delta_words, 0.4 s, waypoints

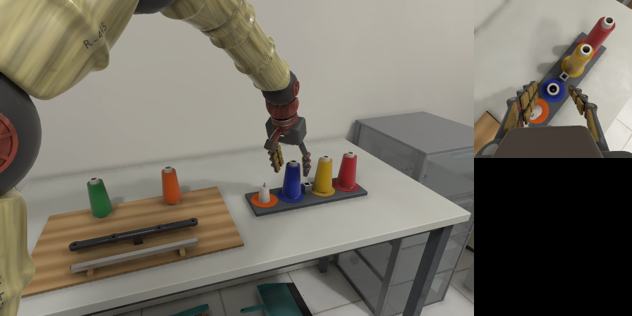R 151 390 749, 21 91 35, 84 1 -54, 72. Camera 506, -1 43 90, 100 2 0

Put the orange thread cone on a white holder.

R left 51 up 74 near 18 ccw 5
